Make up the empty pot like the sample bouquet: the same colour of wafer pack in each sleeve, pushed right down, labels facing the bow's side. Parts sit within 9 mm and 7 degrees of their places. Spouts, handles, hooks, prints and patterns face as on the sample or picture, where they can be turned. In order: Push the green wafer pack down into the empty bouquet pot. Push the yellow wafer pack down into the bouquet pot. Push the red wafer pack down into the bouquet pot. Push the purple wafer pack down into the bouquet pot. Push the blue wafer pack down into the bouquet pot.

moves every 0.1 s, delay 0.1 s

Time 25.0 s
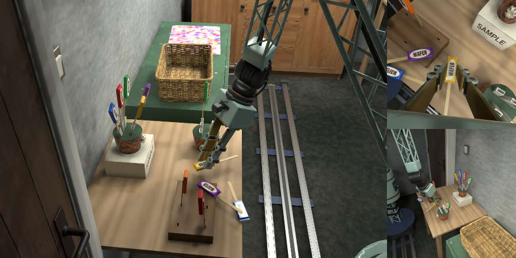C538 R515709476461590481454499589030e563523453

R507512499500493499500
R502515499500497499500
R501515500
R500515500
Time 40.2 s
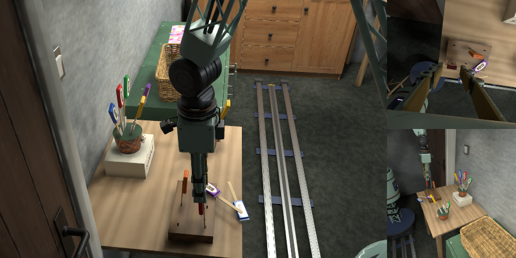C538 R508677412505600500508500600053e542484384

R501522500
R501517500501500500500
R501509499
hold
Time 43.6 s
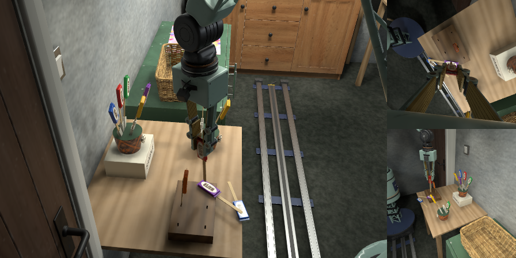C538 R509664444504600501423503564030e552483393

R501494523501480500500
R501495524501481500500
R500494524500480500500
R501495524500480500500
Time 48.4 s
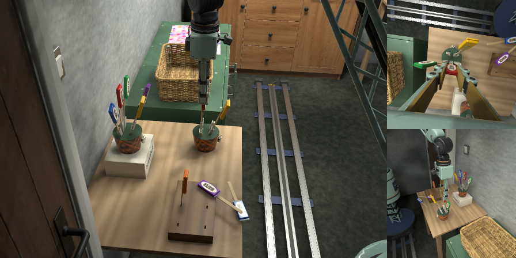C538 R512670515501600499490500400030e554510436

hold
R500502500500500500517
hold
hold
hold
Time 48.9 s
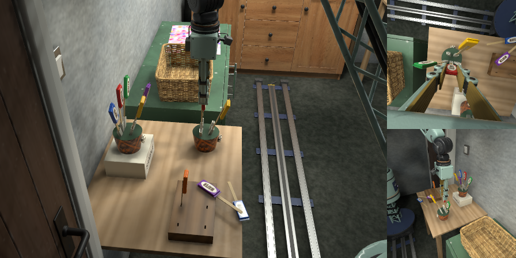C538 R512670515501600499490500400036e554510436

hold
hold
R500498500
R500493500
R500486500
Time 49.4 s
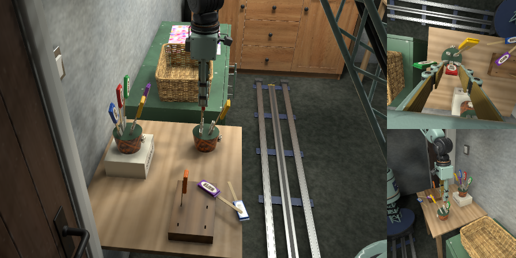C538 R512670515501600499490500400048e553510436

R500476500
R500468499500500500506
R499466488499503498500
R498470475498507496500
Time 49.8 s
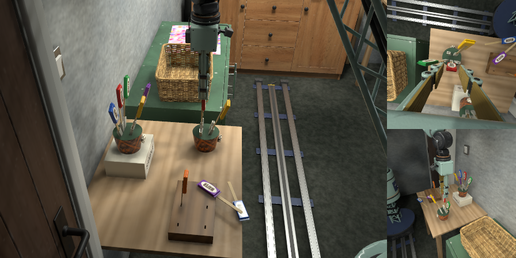C538 R512661515501600500490500400048e555505432

R497484460497511493500
R498498451496513491500
R498515450495514491500
R498526452494514491500
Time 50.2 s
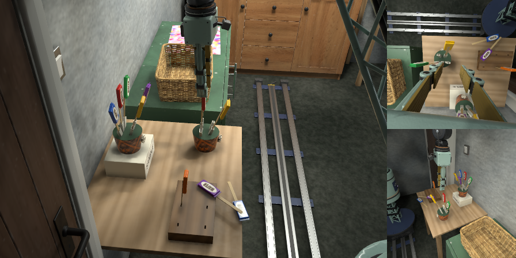C538 R511653501508600497476499403054e554499422

R500534455494513491500
R499536457494513491500
R499537457495513491500
R499538458495513492500
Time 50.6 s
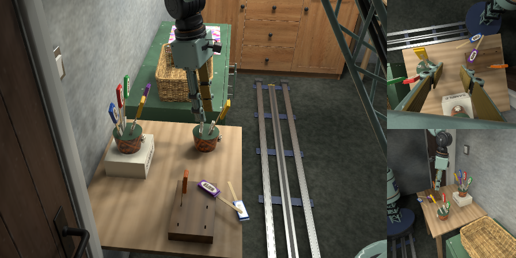C538 R511665482518598488458497409054e545502422

R499538459495512492500
R501537460495512492500
R500538461495512493500
R502537463496512493500
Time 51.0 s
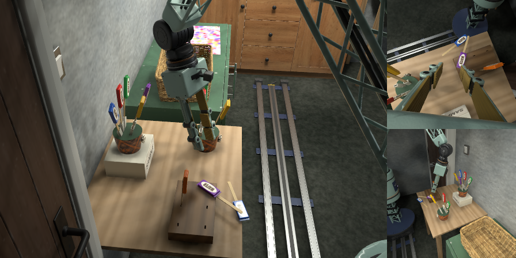C538 R511681465527594479442499419054e535510424

R504535470497509495500
R505530478498505497500
R507523487
R505516493499501501500
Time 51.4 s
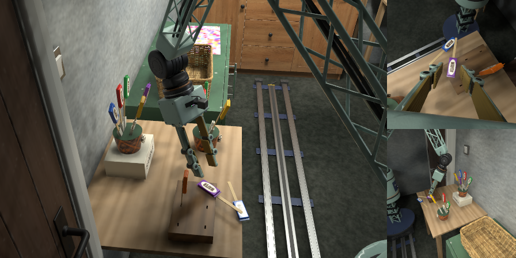C538 R512695452532591472432501426054e527519428

R503509497
hold
hold
hold
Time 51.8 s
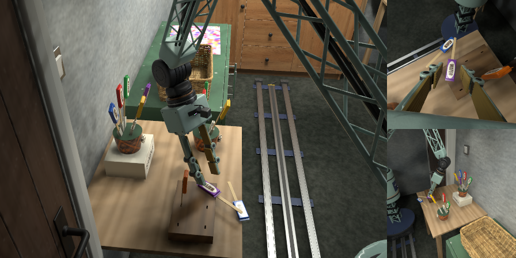C538 R514700450531591471432500427054e526521430

hold
R501506499
R503512497
R505519495
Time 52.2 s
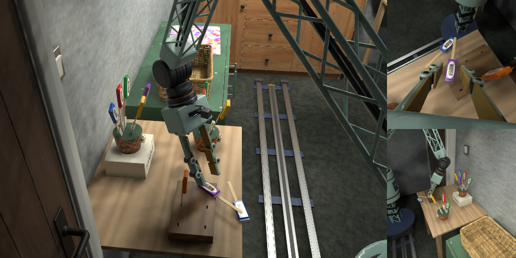C538 R514701450531591471432500427054e526522430

R507520494
R506518494500500500500
R505513495
R502506497500500500500
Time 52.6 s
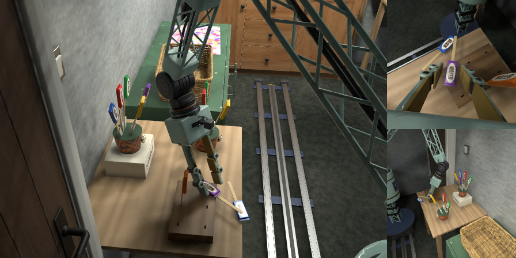C538 R516709448531590471432500427054e524526433

hold
R500500501
R500500500500500500476
hold
R500500500
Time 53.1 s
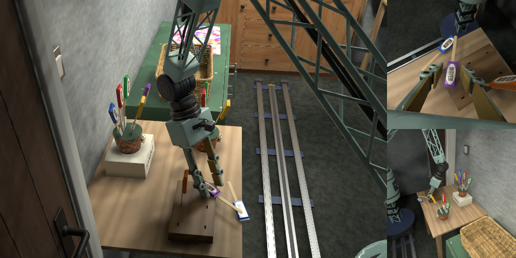C538 R517710448531590471431500427054e523527433

hold
hold
hold
hold
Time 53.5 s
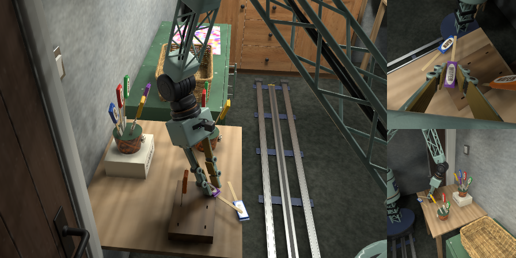C538 R517710448531590471431500427031e523527433

hold
R500493500
R500485500
R500475502502500501500
R500470506505499503500
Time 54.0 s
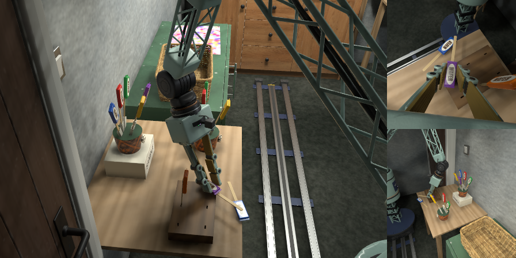C538 R517706448531591471432500427030e524525432

R501471511510498505500
R502476516514497508500
R501479518516496509500
R502478520516496510500
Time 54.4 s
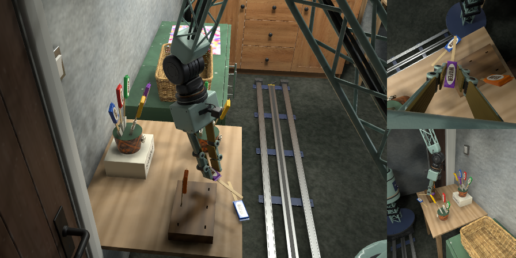C538 R517695453523596486434505425030e532511423

R501478521516496511500
R501479522516496512500
R501478522515496513500
R500477523514496513500
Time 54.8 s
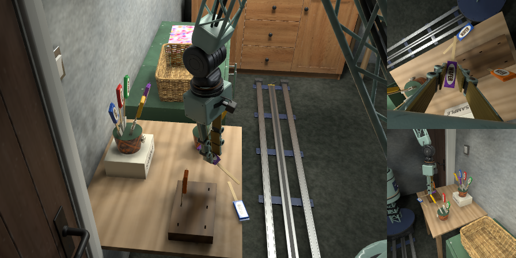C538 R518686461507599509437511424030e543498414

R500475524513496514500
R499475524512496516500
R500475524511497517500
R500474525510497517500
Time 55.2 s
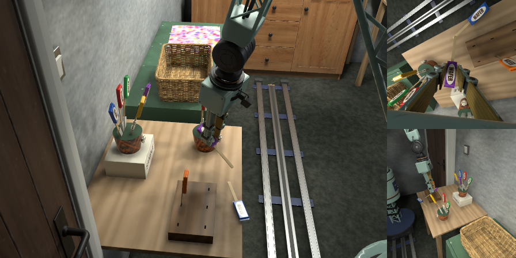C538 R518676471485595526438512422030e556489408

R500475526510496517500
R502474526510496518500
R503476526509496518500
R504476526509495518500
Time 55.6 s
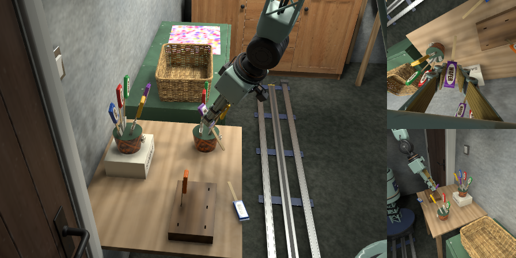C538 R518666481462585537440507420030e569485409

R506477527507494519500
R507478528506493520500
R509480529505492520500
R511482530504491519500
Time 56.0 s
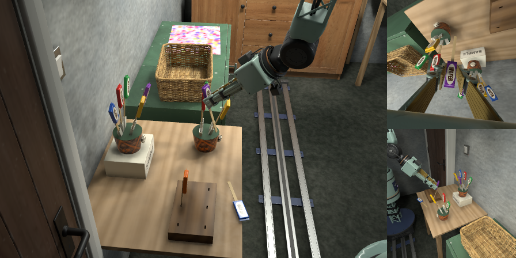C538 R520656492439568539446500416030e581487417

R515484531504491519500
R517488533504490519500
R521495534503490520500
R524502535502489519500
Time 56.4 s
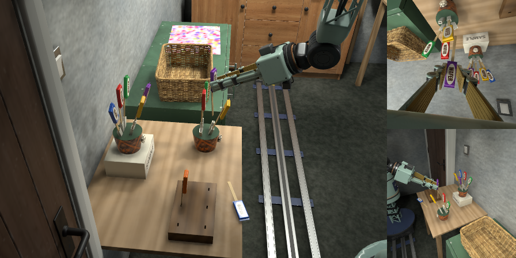C538 R525649504419549532459492409030e596496433

R525511533502489518500
R524518530501490517500
R523524526501491516500
R523527523501491515500
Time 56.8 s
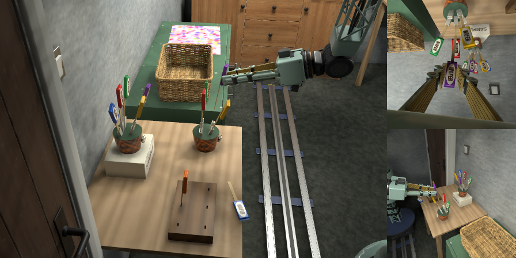C538 R535654516406529519476485404030e611516455

R519529519501492513500
R512531513500494509500
R503528505500497506500
R497523501
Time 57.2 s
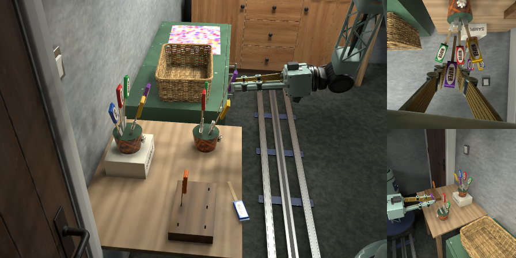C538 R542665523401514507491482402030e621541473

R495516500
R497507500
hold
hold
